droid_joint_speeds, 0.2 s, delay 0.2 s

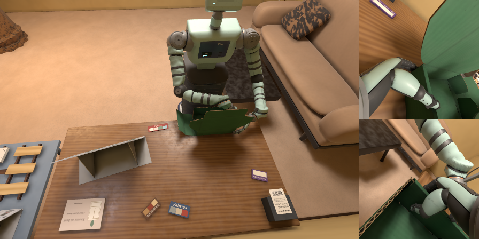R joints 50 9 -52 84 77 -78 -5, 399 122 803, 1 0 -100, -1 100 0, 3, tips 12 27 103, 17 43 102, 3 42 105. L joints 22 27 -14 82 109 -66 52, 495 113 827, -22 -96 -14, -88 14 45, 81, tips 17 8 102, 18 -89 104, 3 -90 105. Torso joints 244. Base. Camera 1025 -322 1769, -54 7 -84, 10 99 2

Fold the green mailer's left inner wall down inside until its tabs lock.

[0.00, 0.00, 0.00, 0.01, 0.00, 0.00, 0.00, 0.95, -0.015, -0.080, 0.020, 0.000, 0.025, 0.005, -0.003, 0.063, 0.031, 0.04, 0.03, -0.02, 0.05, -0.02, 0.01, 0.09, 0.00, 0.000, 0.000, 0.000, 0.000, 0.000, 0.000, 0.000, 0.000, 0.000, 0.000, 0.000, 0.000, 0.00]
